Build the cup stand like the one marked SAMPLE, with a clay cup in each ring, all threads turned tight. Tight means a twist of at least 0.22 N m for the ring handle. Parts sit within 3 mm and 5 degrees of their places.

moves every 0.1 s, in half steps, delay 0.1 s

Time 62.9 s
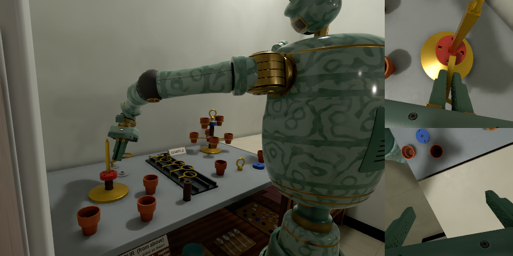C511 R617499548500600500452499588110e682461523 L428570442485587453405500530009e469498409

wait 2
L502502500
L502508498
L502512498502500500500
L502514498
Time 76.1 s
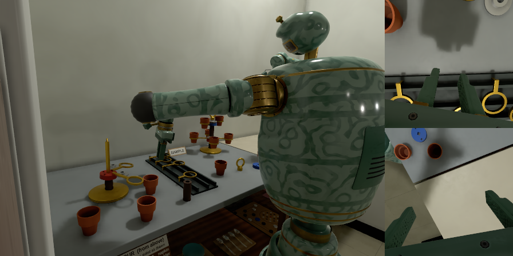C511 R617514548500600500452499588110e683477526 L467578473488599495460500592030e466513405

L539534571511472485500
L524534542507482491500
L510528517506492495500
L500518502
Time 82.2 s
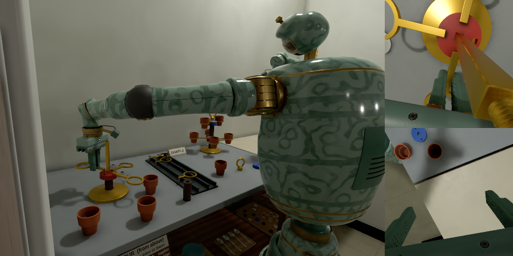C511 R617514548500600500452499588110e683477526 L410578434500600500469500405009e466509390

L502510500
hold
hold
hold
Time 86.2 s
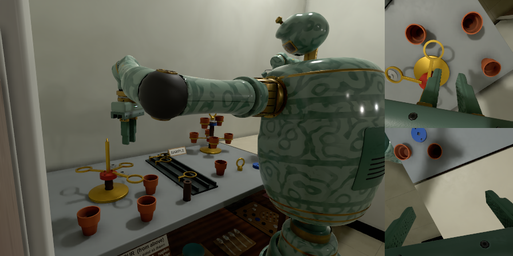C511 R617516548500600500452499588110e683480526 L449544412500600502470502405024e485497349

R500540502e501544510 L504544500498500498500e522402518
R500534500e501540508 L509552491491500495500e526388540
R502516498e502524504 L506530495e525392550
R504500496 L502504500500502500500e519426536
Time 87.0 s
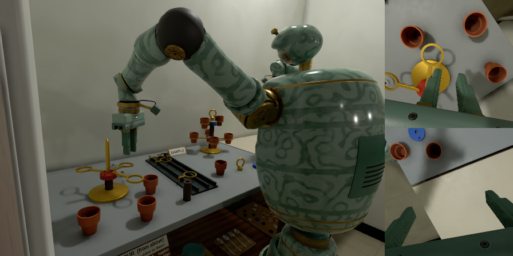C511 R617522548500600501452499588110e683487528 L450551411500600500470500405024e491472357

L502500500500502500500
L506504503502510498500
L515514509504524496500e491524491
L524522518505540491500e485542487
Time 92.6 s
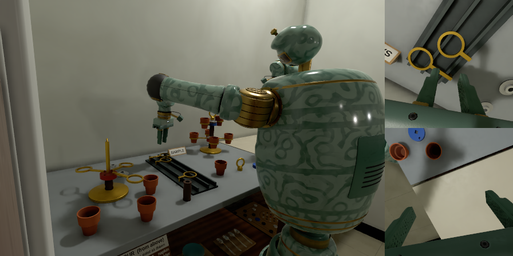C511 R617522548500600500452499588110e683488528 L461570508491599505456500410030e471499434

L480524522503432508500
L480526522501432510500
L482528520499432510500
L482528520499432510500
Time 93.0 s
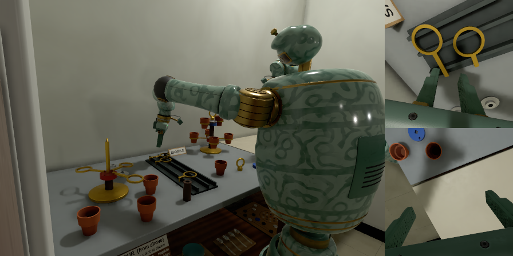C511 R617522548500600500452499588110e683488528 L457575513483599499503500400030e475500443

L484530518499434508500
L487534513497438508500
L491534509497448506500
L495528507498464504500
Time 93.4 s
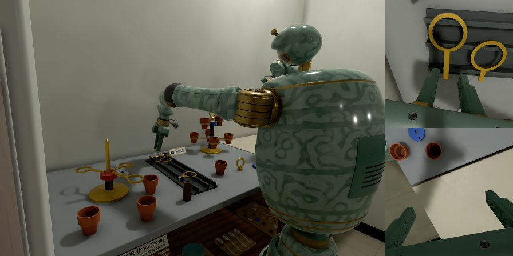C511 R617522548500600500452499588110e683488528 L454582516480597489548500412030e483506455

L498520502498480502500
L500510498
hold
hold
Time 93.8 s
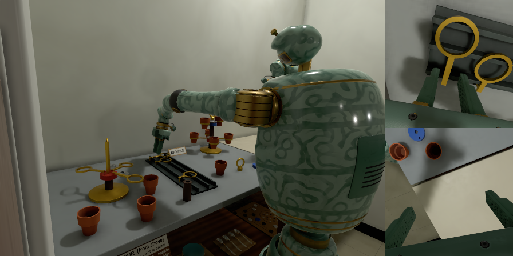C511 R617522548500600500452499588110e683488528 L454586517480597485559499419030e488511460

hold
L496506500500500502494
L492514499
L494520499500502502500
L496522498
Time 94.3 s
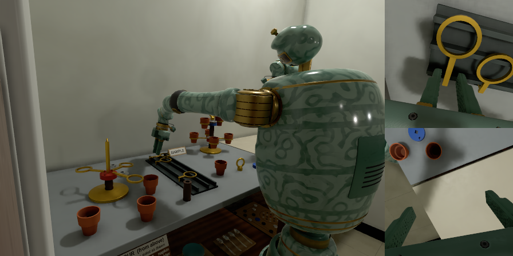C511 R617522548500600500452500588110e683488528 L453587517479597485559500419024e488513460

L500520500
L500514500
L500506500
L500500500500500500476
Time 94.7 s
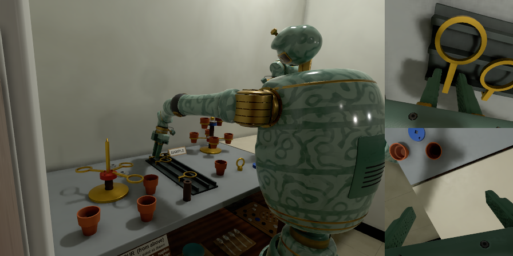C511 R617522548500600500452500588110e683488528 L452591517479597485558500419024e489516461

hold
hold
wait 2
L502488498
L500472498
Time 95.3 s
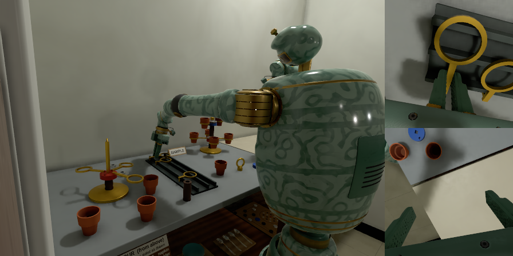C511 R617522548500600500452500588110e683488528 L452591517479597485558500419009e489516461

L497446494502508500500
L495426488502518500500
L490402481500530500500
L487394473500538500500
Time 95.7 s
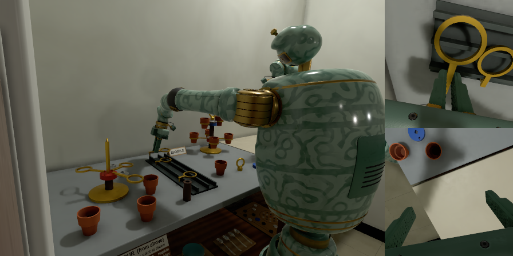C511 R617522548500600500452500588110e683488528 L451580515477597488551501414009e483504454

L485388467500542500500
L485390465498544500500
L483390463498546500500
L482392461500546502500e478446432
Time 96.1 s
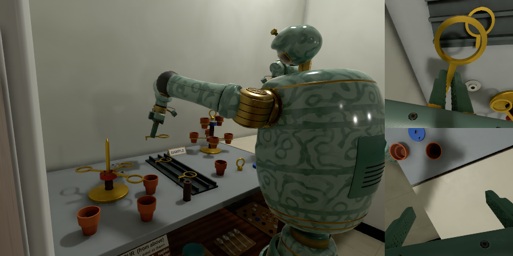C511 R617522548500600500452500588110e683488528 L449560510475597494526501404009e477494443

L480396456500548502500
L477400446498550500500
L470412435498550500500
L465422427498550500500
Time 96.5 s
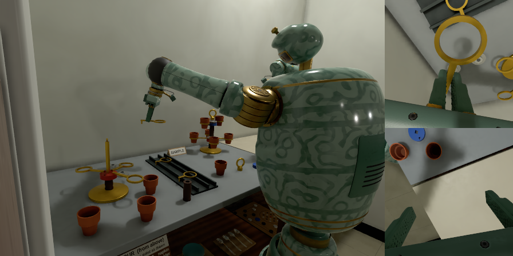C511 R617522548500600500452500588110e683487528 L445539501474596503492501400009e472485428

L462436415498552500500
L461448407500552500500
L459464401500552500500
L454478398498552502500
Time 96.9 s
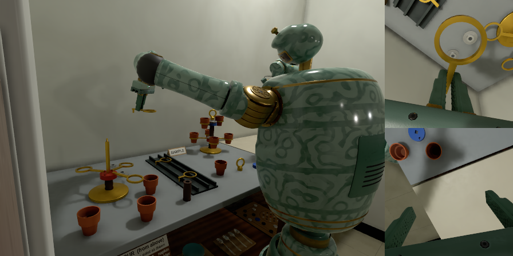C511 R617522548500600500452500588110e683487528 L437525482477596514452501412009e467487404

L454490396498554502500
L456500396498554500500
L456510394498552500500
L456520398498550500500
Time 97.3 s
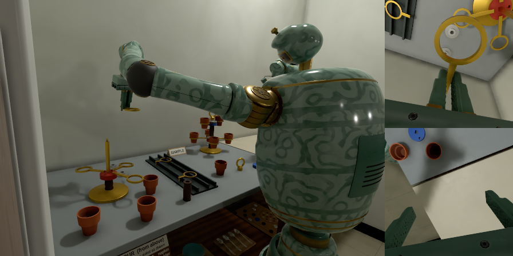C511 R617522548500600500452500588110e683487528 L429523464483596520425500434009e466494390

L459532401498550500500
L461544405498552502500
L464560413498550502500
L469572423498548500500
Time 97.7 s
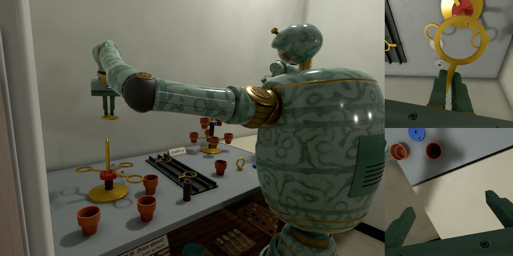C511 R617522548500600500452500588110e683487528 L420529443491596525406500465009e468502378

L474584434498548500500
L479592444498546502500
L481598450500544502500
L484600455500542502500
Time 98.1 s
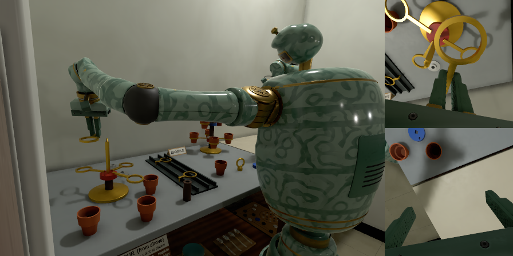C511 R617522548500600500452500588110e683487528 L415547429500596526400500499009e471508371

L487592463500538502500
L489580473498532502500
L495558484498520500500
L497536492500510500500
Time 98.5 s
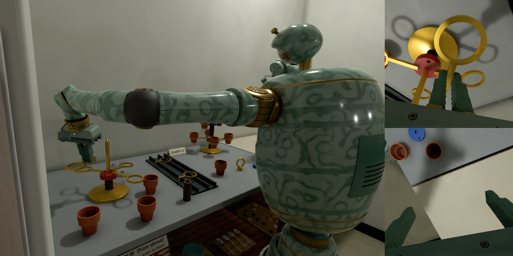C511 R617522548500600500452499588110e683487528 L412566421506596526403500525009e471510371

L500516498
L502504498500502502500
L502498500
hold
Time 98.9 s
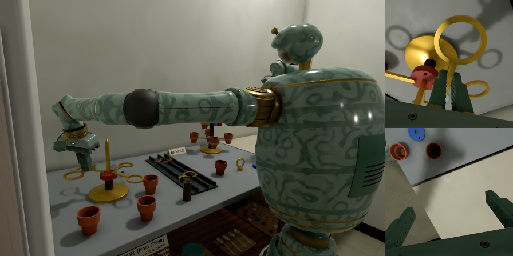C511 R617522548500600500452499588110e683487528 L411571420507597525405499530009e470510371

hold
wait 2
L502498502
hold
hold
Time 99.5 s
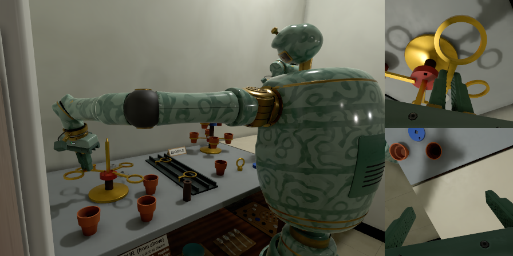C511 R617522548500600500452500588110e683487528 L411571420507597525405499530009e470510372

hold
L512498497
L523498492
L533500489500500498500
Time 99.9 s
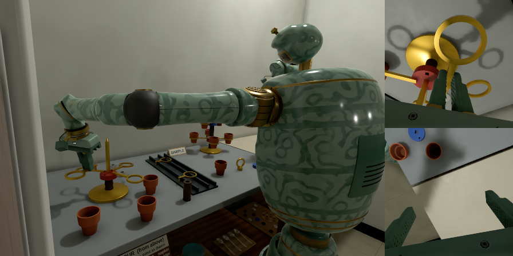C511 R617522548500600500452500588110e683487528 L413571420507597525405499530009e471510371

L535502489
L531504491
L523506492
L516510495
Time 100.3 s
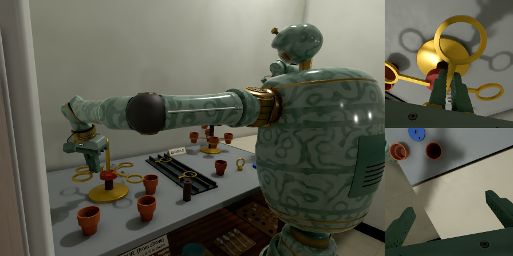C511 R617522548500600500452500588110e683487528 L419572418508597525405500530009e474512364

L510514497
L504514500
L502514498
L500514498
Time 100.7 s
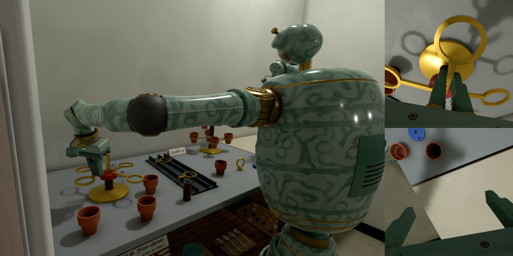C511 R617522548500600500452500588110e683487528 L421575418508597525405500530009e475512363

L500514500
L500514500
L500512500
hold
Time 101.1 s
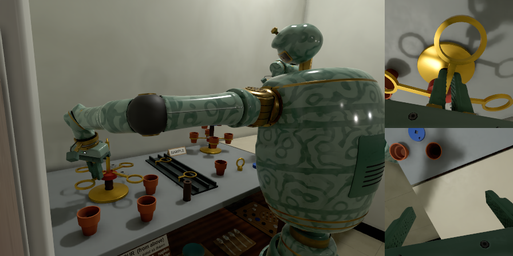C511 R617522548500600500452500588110e683487528 L421578418508596525405500530009e475512363

L502502498
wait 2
L500498500
hold
L500500500500500500515
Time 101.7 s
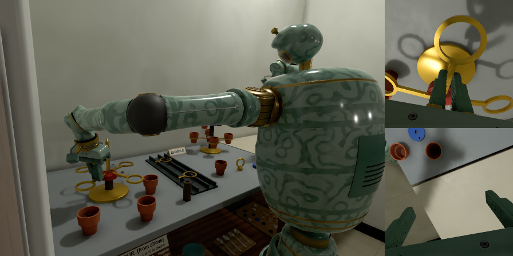C511 R617522548500600500452500588110e683487528 L421579418508597525405500530009e475512363

hold
hold
hold
L500492498
